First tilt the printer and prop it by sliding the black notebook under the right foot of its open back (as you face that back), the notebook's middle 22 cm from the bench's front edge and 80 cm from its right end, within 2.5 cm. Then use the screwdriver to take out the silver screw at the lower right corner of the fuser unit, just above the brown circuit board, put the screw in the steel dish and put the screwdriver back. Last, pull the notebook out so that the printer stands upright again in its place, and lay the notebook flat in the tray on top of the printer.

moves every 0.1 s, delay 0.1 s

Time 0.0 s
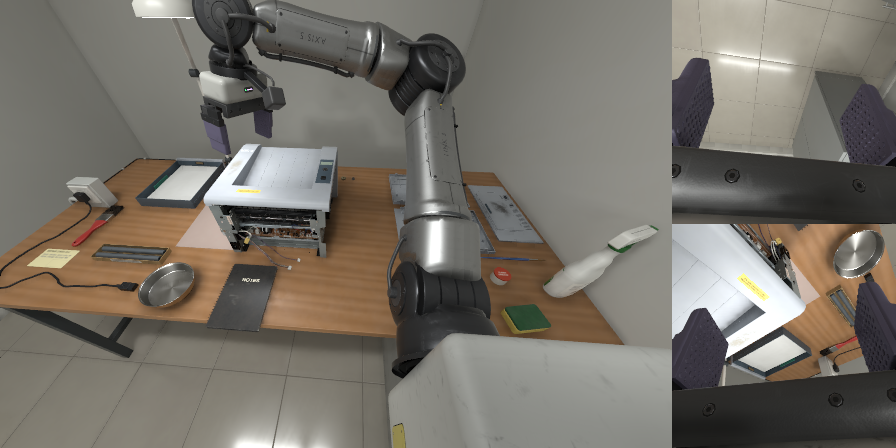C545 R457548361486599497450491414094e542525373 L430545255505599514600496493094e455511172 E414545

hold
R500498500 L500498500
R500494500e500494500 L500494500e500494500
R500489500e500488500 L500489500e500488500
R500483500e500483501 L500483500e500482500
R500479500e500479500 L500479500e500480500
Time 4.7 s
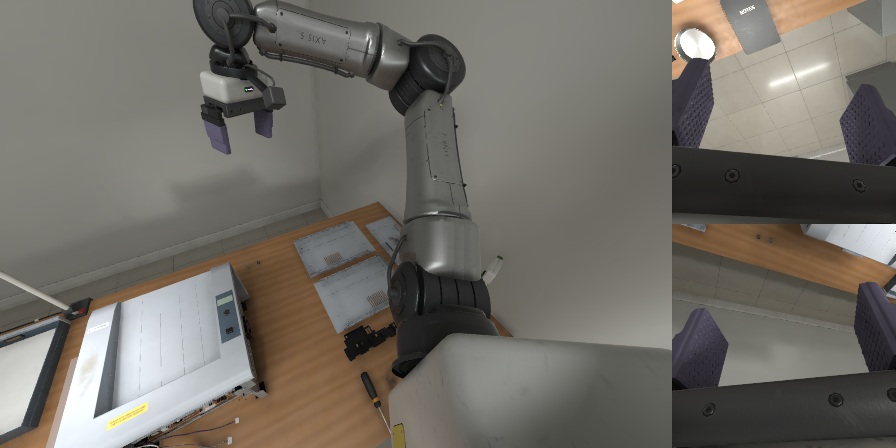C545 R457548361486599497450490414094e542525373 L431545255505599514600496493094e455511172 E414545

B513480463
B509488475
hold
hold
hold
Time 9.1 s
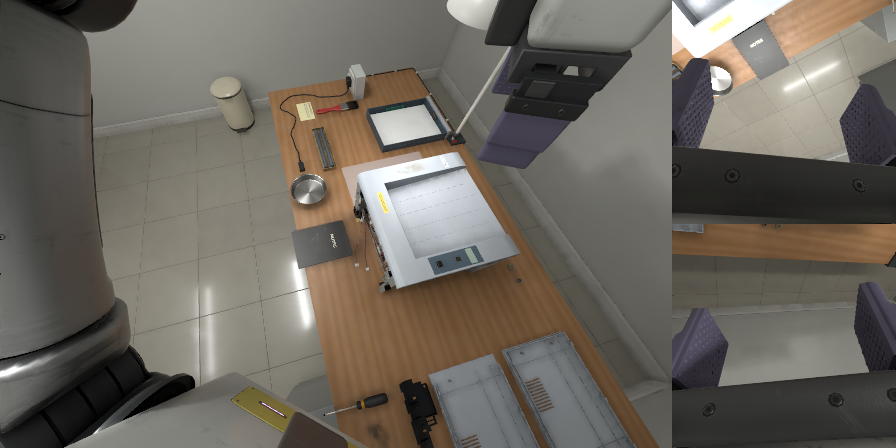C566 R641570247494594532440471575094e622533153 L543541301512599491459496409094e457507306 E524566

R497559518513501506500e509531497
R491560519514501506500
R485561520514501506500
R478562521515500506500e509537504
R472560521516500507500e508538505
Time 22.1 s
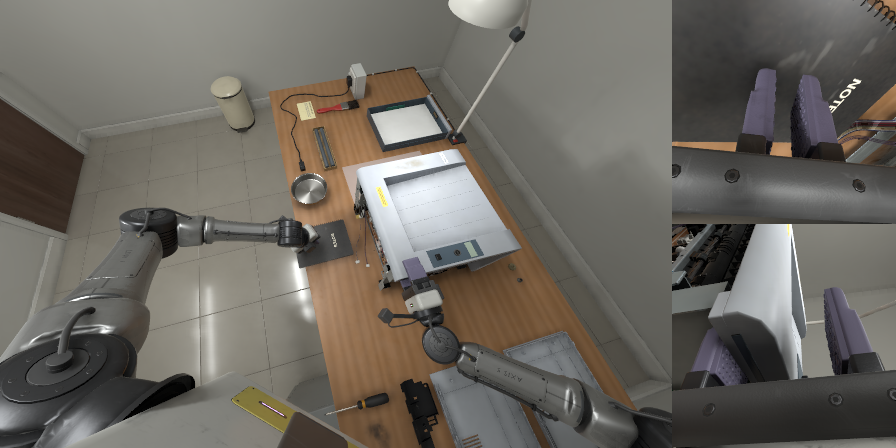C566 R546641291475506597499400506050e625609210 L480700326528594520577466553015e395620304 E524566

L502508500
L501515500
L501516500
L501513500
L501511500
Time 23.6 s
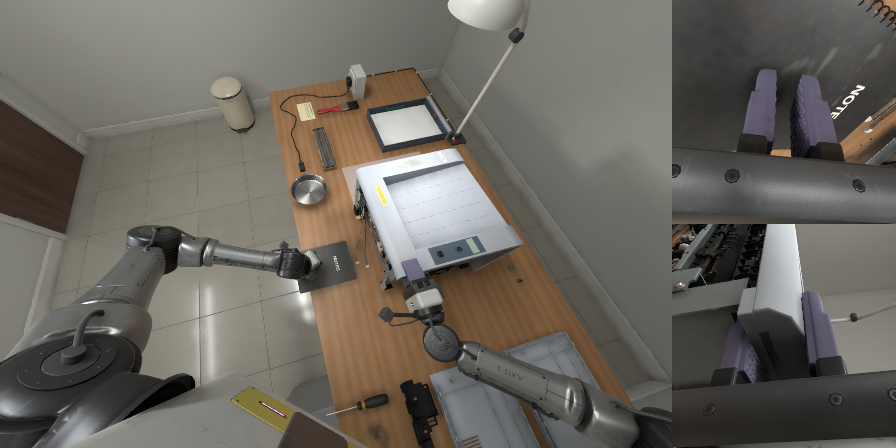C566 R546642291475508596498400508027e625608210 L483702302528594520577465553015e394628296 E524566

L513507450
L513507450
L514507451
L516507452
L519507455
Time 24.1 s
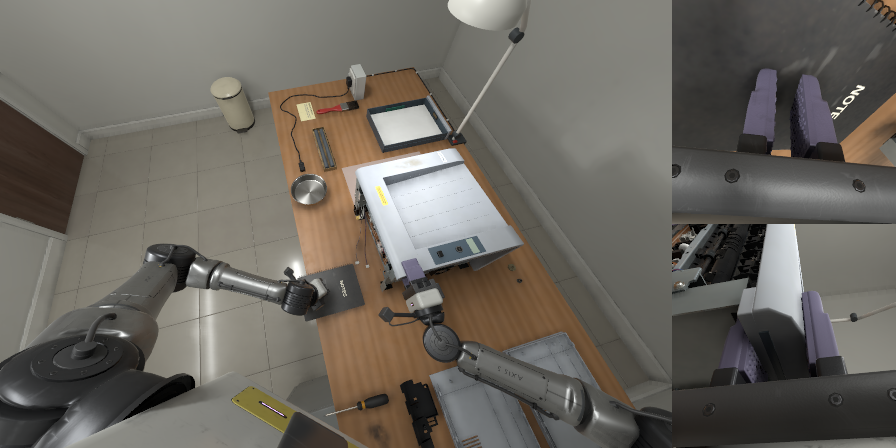C566 R546642291475508596498400508027e625608210 L489702279528594520577465553015e398637288 E524566

L523506463
L527506473
L530506484
L532506492
L533506500
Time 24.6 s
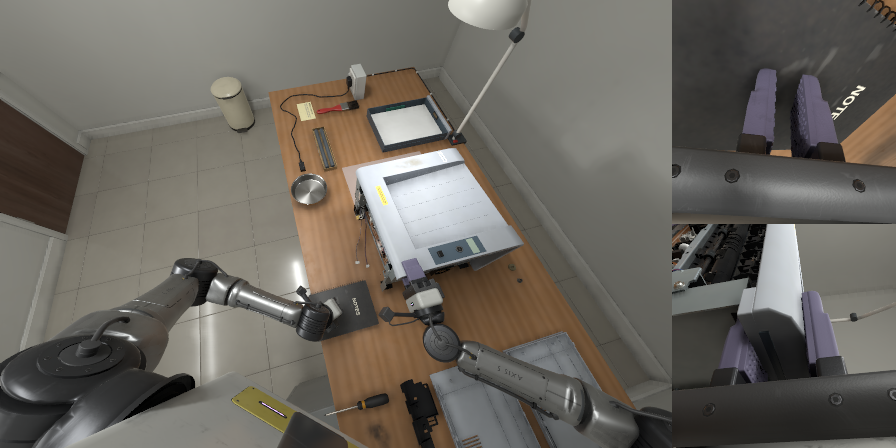C566 R547642291475508597498400508027e625608210 L500702266528594520577466553015e409646281 E524566

L533506505
L533505508
L533505509
L533505509
L532505509
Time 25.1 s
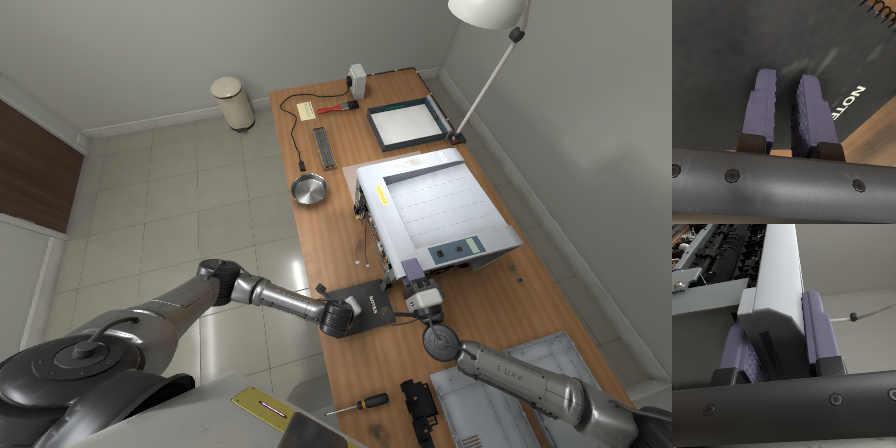C566 R546642291475508597498400508027e625609210 L515702268528594519578466553015e423650281 E524566

L532505509
L532505510
L529506509
L524506508
L515506505
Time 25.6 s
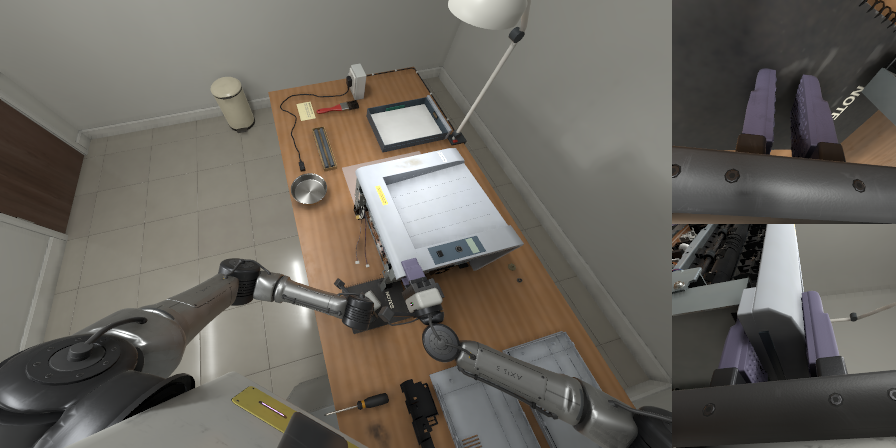C566 R546642291475508597498400508027e625609210 L529702272528594519578466553015e437650282 E524566

hold
hold
R499487496 L503498501
R499489494502499500500e503495499 L503491501
R499491493 L503484501
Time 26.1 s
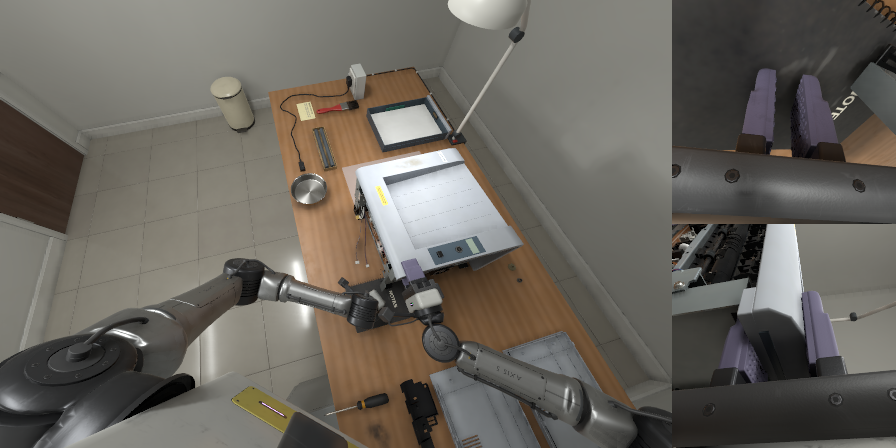C566 R546642291475507597499400507027e624609210 L532702273528594519578466553015e440650282 E524566

R498491493 L501483501
R497491493 L501489501
R497492492500499500500
R496493492 L500499500
R497496491500499500500 L500500500
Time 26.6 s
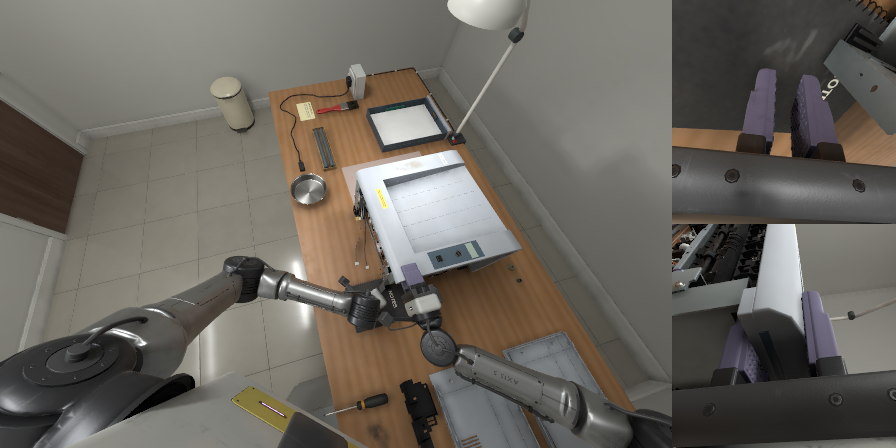C566 R546644289475505597499400505027e624610208 L532696273528594520577466553015e440649283 E524566

R497498490
R497500488
hold
hold
hold
hold
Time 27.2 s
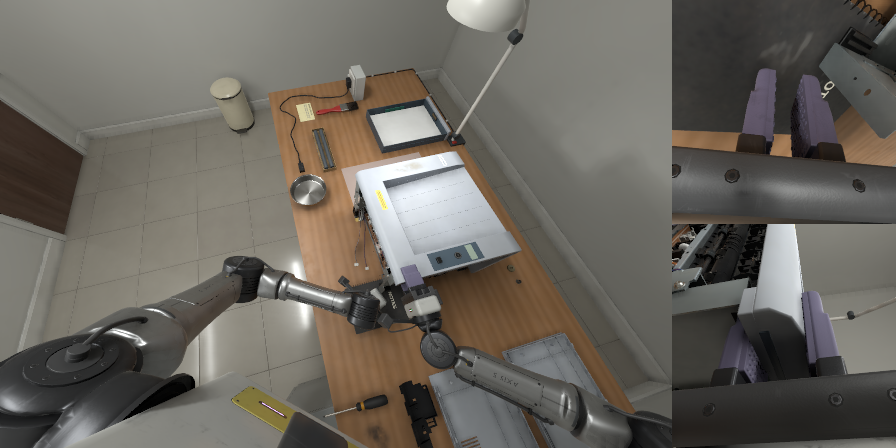C566 R546644288475505597499400505027e624610207 L532696273528594520577465553015e439649283 E524566

hold
hold
L499500496
L499500494
hold
L499501494
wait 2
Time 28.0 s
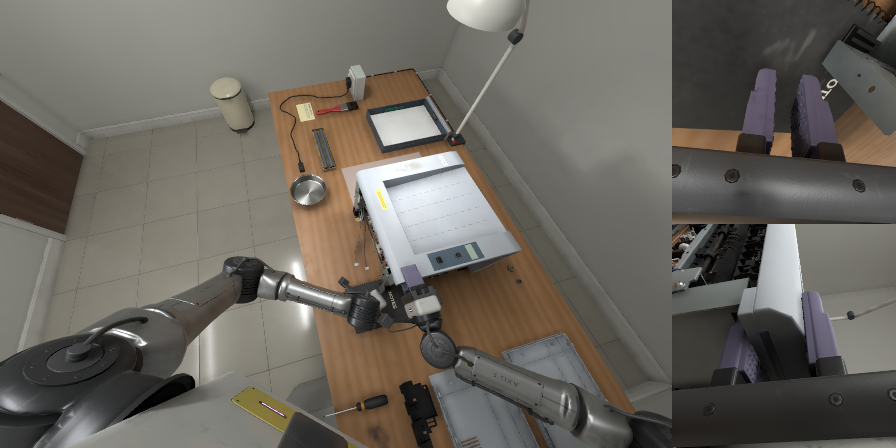C566 R546644288475505597499400505027e624610207 L532696273528594520577465553015e439650282 E524566

R499501497500500500500 L499500497
hold
hold
hold
hold
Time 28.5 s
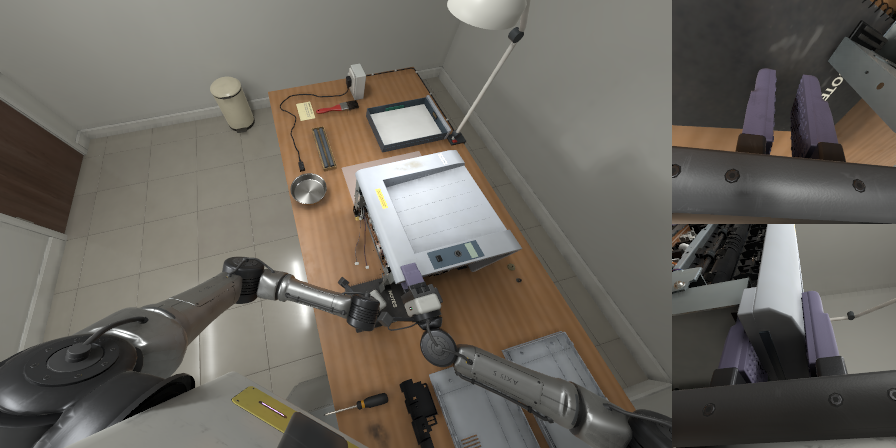C566 R546644289475505597499400505027e624610208 L532696272528594520577466553015e439650283 E524566

R500500500
hold
hold
hold
R500500500500500500521 L493497502502501498529
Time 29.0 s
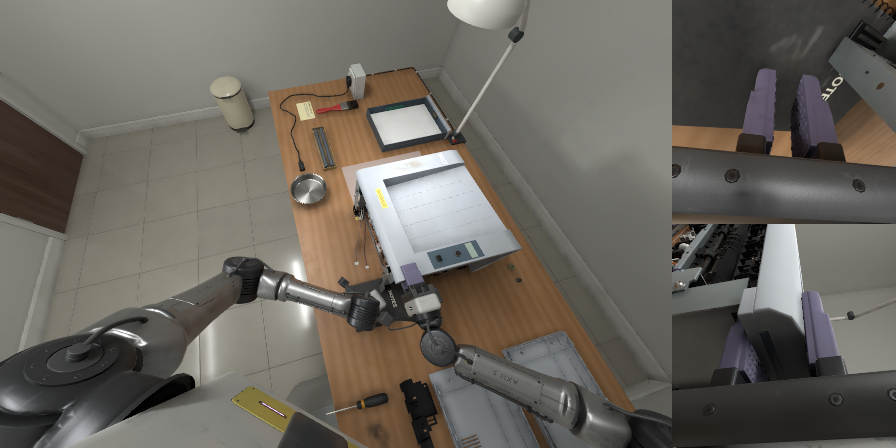C566 R546644289475505597499400505027e624610208 L532696272528594520577466553015e439650283 E524566

L483493504503502495500
L470489506506505492500
L462486508508506490500
L455484509509507489500
R500501497 L452483510509508487500
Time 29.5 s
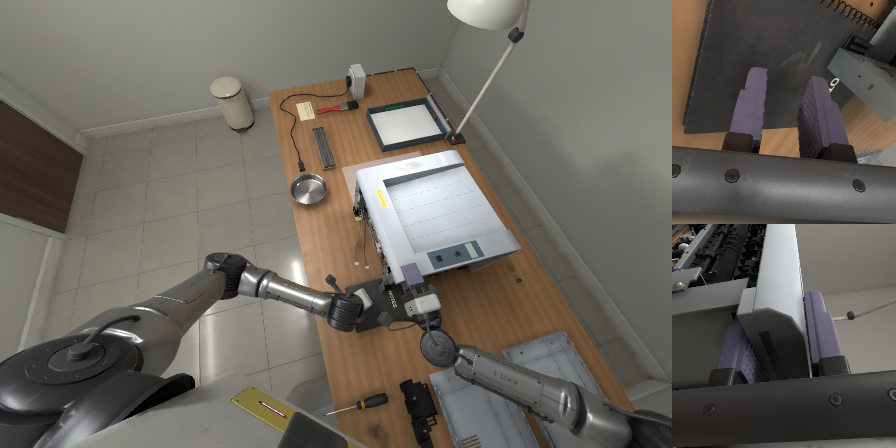C566 R546644289475505597499400505034e624610208 L521692274539589525576454546030e425647286 E524566

R500501486 L450482510510509487500
R501500473 L449482509510508487500
R505500462 L450482507510508485500
R508502457499500499500e509491468 L452482505510508483500
R503512457493500497500 L458483499509507480500
